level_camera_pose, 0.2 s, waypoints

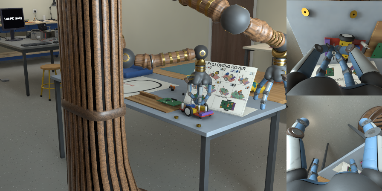R 627 500 1663, 0 100 0, -64 0 77, 195, tips 0 -110 179, 109 0 179, 0 109 179, -109 0 179. L 313 593 1985, 0 100 0, -100 0 9, 8, tips 0 13 178, 14 0 178, 0 -15 178, -14 0 178. Base. Camera 1467, 0 27 96, 100 1 0
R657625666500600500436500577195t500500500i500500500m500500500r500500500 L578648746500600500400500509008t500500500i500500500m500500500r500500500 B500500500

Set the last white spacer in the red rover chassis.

L578650746500600500400500509000t500489493i483498490m500518489r516499491
